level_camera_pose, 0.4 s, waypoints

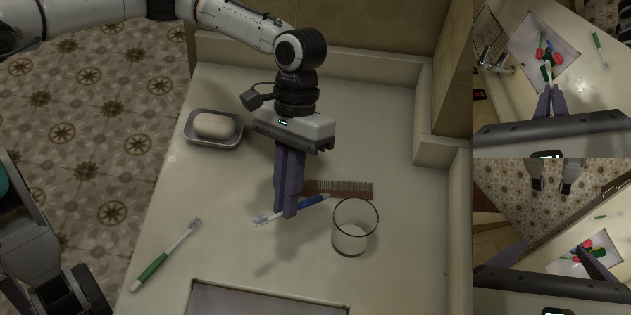R -343 728 251, 0 100 0, 83 0 55, 128. L 53 849 512, -8 85 -52, -69 33 64, 9. Camera 1017, -3 81 59, 100 3 0
R414682313500600500583500555128 L513712378492585448431533564009

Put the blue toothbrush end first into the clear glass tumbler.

L526698375498557418414541530001
